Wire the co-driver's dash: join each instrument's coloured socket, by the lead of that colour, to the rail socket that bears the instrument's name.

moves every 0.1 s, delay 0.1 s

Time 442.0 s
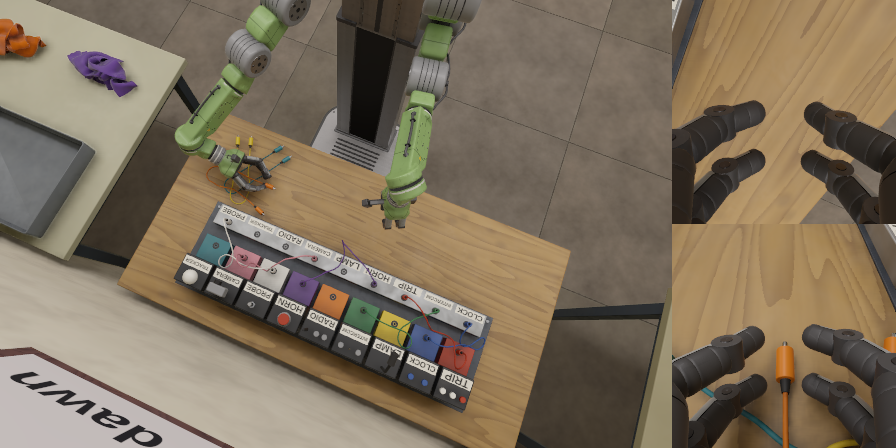C576 R440801360578553467461500408023t518481646i518520646m482520647r482480647e440731427 L539770323500600500492500600024t518520647i518480646m482480646r482520647e557718398

R500478501
R501481501
R501489501
R501496501
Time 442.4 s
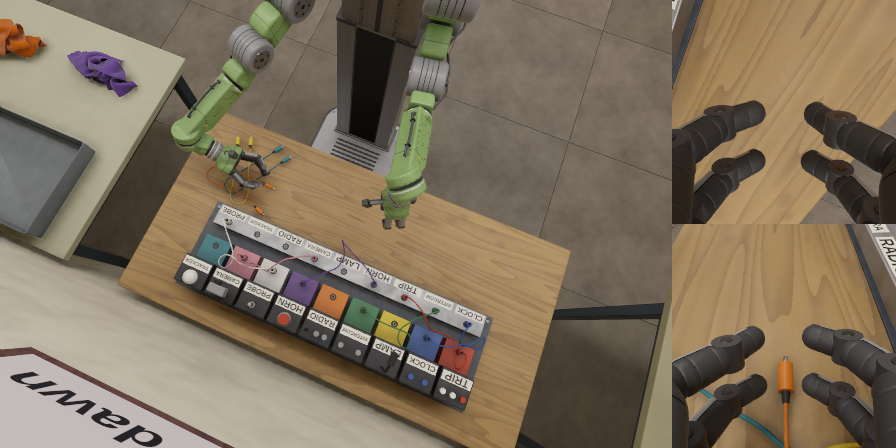C576 R440794360578553467461500408023t518481646i518520646m482520647r482480647e442729429 L539769323500600500492500600024t518520647i518480646m482480646r482520647e557718398

R500499500
hold
hold
hold
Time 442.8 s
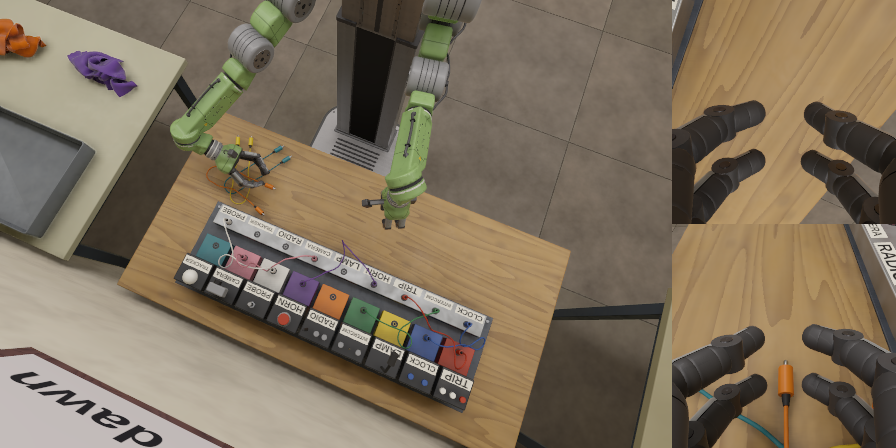C576 R440793360578553467461501408023t518481646i518520646m482520647r482480647e442729429 L539770323500600500492500600024t518520647i518480646m482480646r482520647e557718398

R500502501499498498500
R499505500498496497500
R498507499498495496500
R499507500499495496500
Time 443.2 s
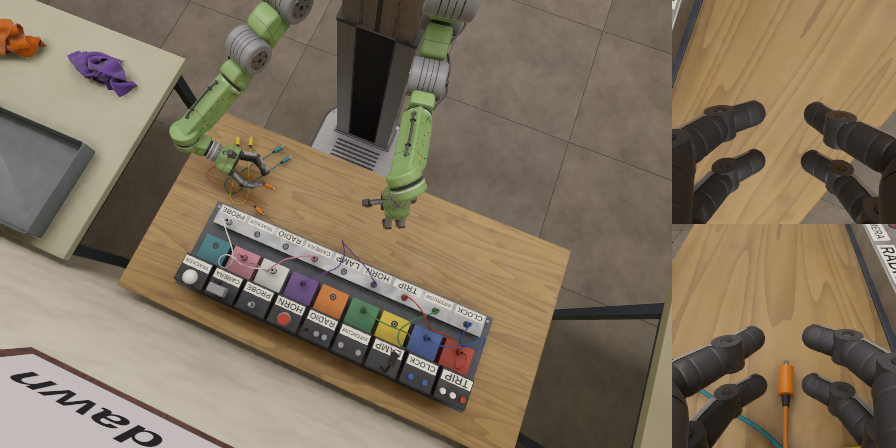C576 R440794360581550469464500407023t518481646i518520646m482520647r482480647e439728427 L539769323500600500492500600024t518520647i518480646m482480646r482520647e557718398

R500504500499496498500
hold
R501498501500500500500
hold
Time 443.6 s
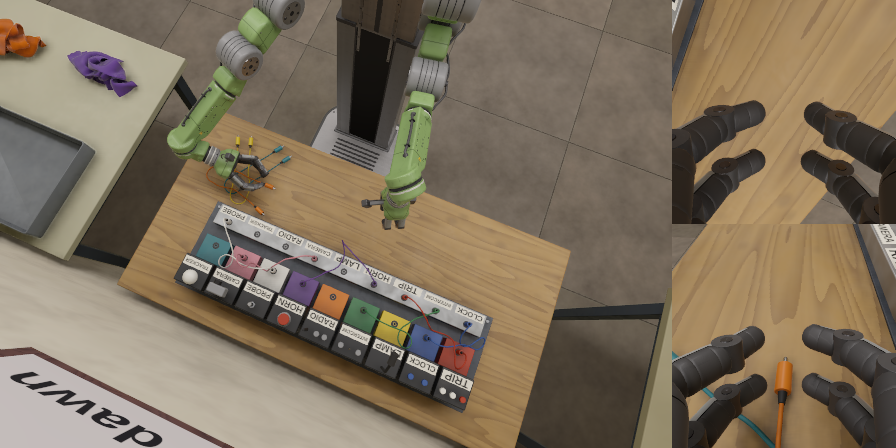C576 R439796359584547472469500405023t518481646i518520646m482520647r482480647e435727423 L539770323500600500492500600024t518520647i518480646m482480646r482520647e557718398

hold
R503508502501502502500t500502501i500498500m500497500r500503500
R505515502501505504500t500502499i500495498m500495498r500506498
R505517502501506505500t500511496i500483494m500483494r500518493
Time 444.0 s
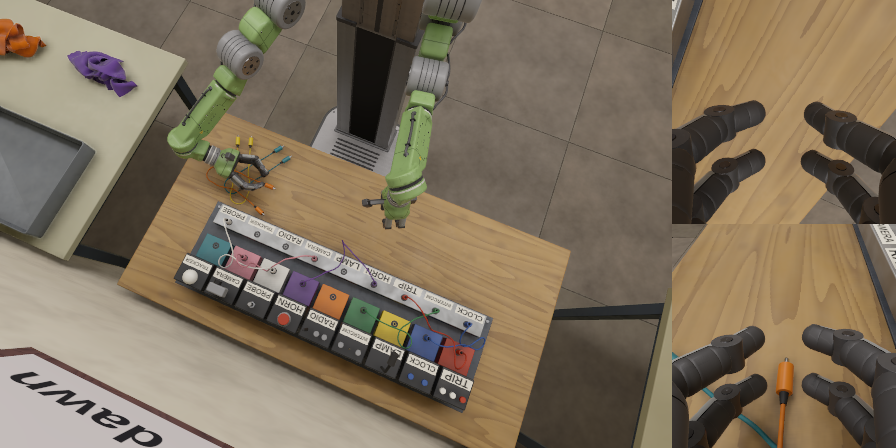C576 R439797360583547472468500405023t518481646i518520646m482519647r482480647e436728423 L539769323500600500492500600024t518520647i518480646m482480646r482520647e557718398

R503512502501506505500t500502500i500499500m500498500r500502500
R501507502t500507498i500491497m500491497r500510497
Rt500496502i500507503m500507503r500492503
R500500500500500501500
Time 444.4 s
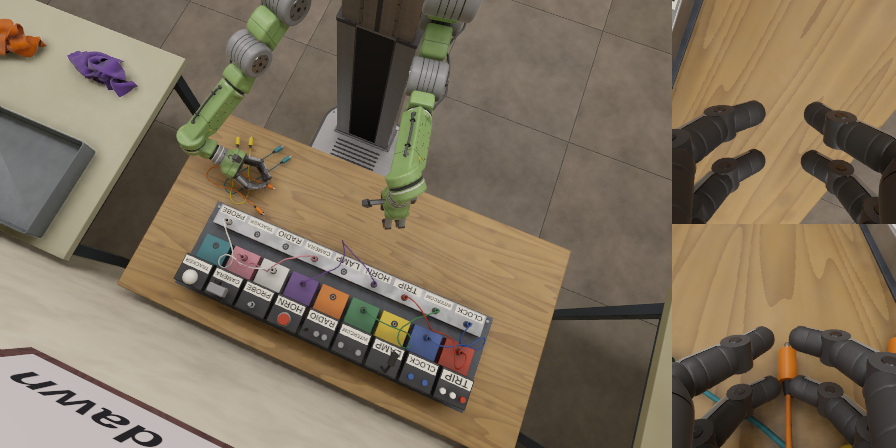C576 R441803360578553467461500408008t518487645i518511644m482511644r482490644e440732427 L539769323500600500492500600024t518520647i518480646m482480646r482520647e557718398

Rt500495502r500492503
R501499500
hold
hold
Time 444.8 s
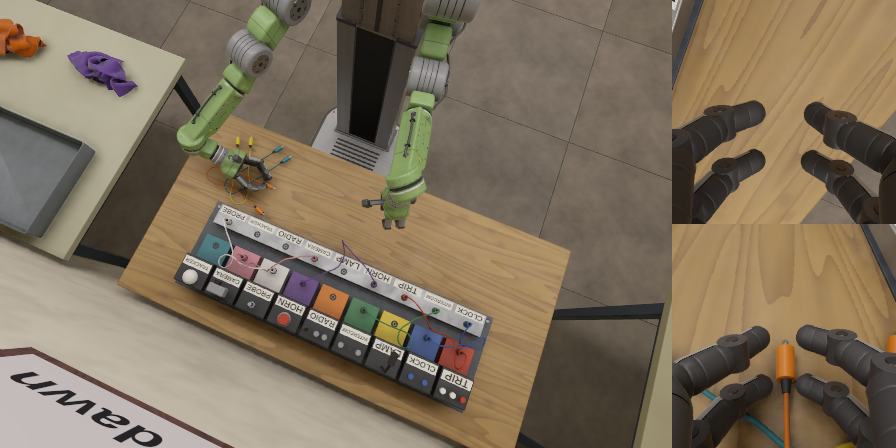C576 R440803360578553467461500408017t518484646i518516646m482516646r482484647e441732427 L539770323500600500492500600024t518520647i518480646m482480646r482520647e557718398

hold
R501499500r500501500
hold
Rt500501500
R500500501t500502500i500498500m500498500r500503500
Rt500505500i500496500m500496500r500505500
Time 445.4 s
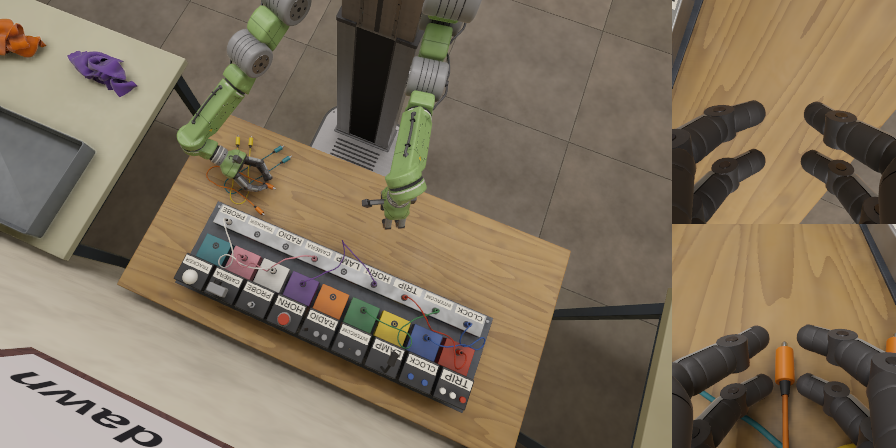C576 R441803360578553467461500408017t518484646i518516646m482516646r482484647e441732427 L539770323500600500492500600024t518520647i518480646m482480646r482520647e557718398

Rm500496500r500505500
Rt500505500i500496500m500496500r500505500
Rt500505500i500496500m500496500r500505500
Rt500505500i500496500m500496500r500505500
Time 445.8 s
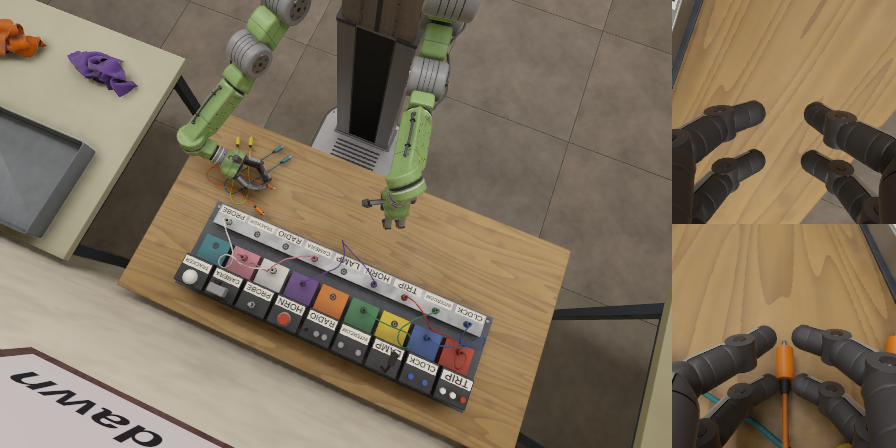C576 R440803360578553467461500408008t518489646i518513646m482512646r482489647e440732427 L539770323500600500492500600024t518520647i518480646m482480646r482520647e557718398

Rt500505500i500496500m500496500r500505500
Rt500504500i500496500m500495500
Ri500496500m500500499r500502499
Rt500501499i500499499m500497498r500504498
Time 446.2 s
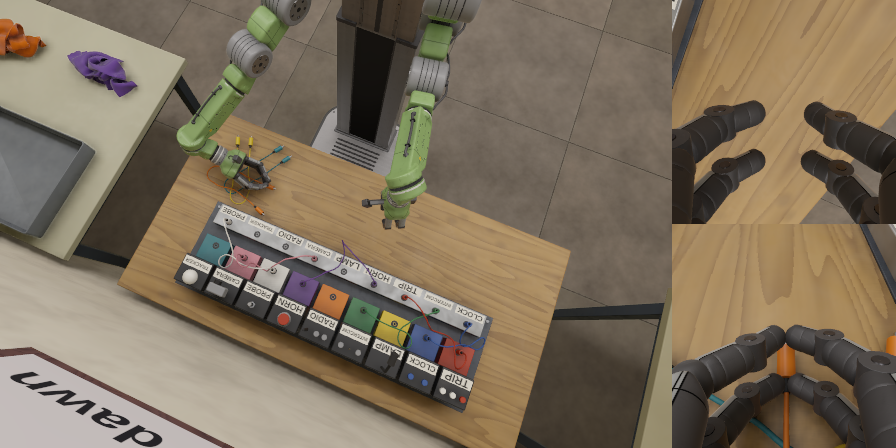C576 R440803360578553467461500408000t518494647i518509647m482510647r482493648e440732427 L539770323500600500492500600024t518520647i518480646m482480646r482520647e557718398

Rt500503498i500495497m500494497r500508496
Rr500507497
hold
R501498500t500503499i500496499
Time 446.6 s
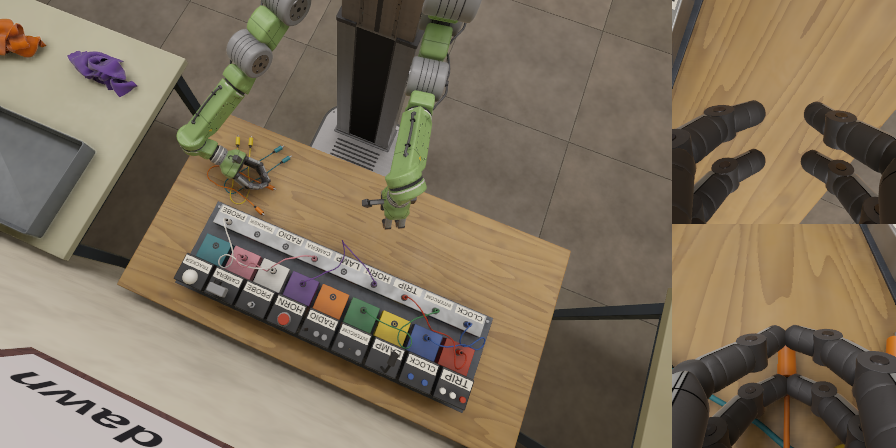C576 R440803360578553467461500408000t518495646i518508646m482508646r482496646e440732427 L539770323500600500492500600024t518520647i518480646m482480646r482520647e557718398

R501492500
R501484501501500501500m500496499r500504499
R502479500502500505500m500497499r500502499
R504478500504500510500m500498499
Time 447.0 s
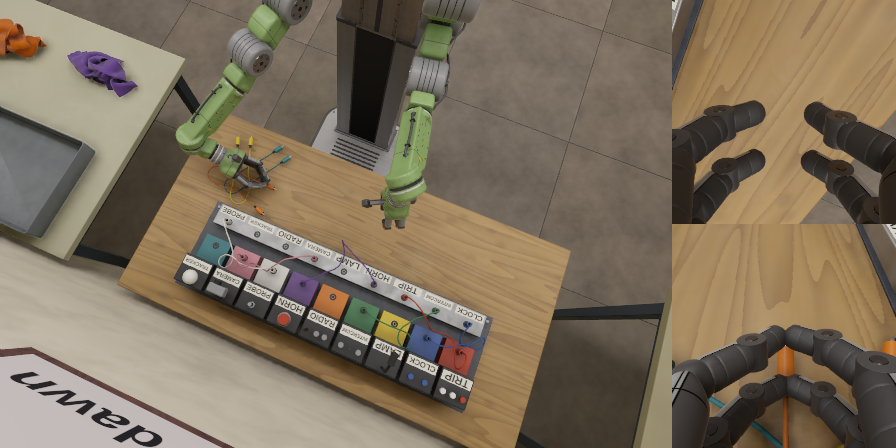C576 R440800360577554467461500408000t518495646i518508646m482507646r482497646e442731428 L539770323500600500492500600024t518520647i518480646m482480646r482520647e557718398

R505478499506500515500
R505477499507500516500r500503498
R504477499507500515500
R503479499506500513500
